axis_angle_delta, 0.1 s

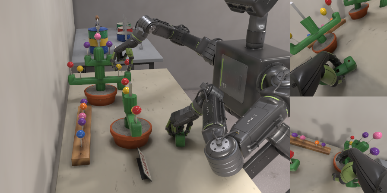R 415 -388 202, 8 16 -98, 90 -43 0, 42, tips 15 18 124, 24 76 125, 6 75 125, -10 40 66, -21 39 60. L 280 -50 24, -8 -18 -98, -91 41 0, 30, tips 15 -24 124, 23 -69 125, 7 -68 125, -10 -41 63, -21 -39 58. Base. Camera 754 917 640, -30 -87 -40, -95 32 0

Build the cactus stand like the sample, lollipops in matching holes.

right position: 0.0 0.0 0.0; gripper: 4.2; thumb: -0.1 -0.1 0.0; index: 0.0 0.0 0.0; middle: 0.0 0.1 0.0; ring: 0.0 0.0 0.0; little: 0.0 0.0 0.0
left position: -0.1 0.1 0.7; rotation: -0.53 0.83 0.15 0.6; gripper: 1.5; thumb: 0.0 -1.1 -0.2; index: 0.0 0.5 -0.1; middle: 0.0 0.6 -0.2; ring: 0.0 0.0 -0.3; little: 0.1 0.0 -0.2
base: 0.0 0.0 0.0
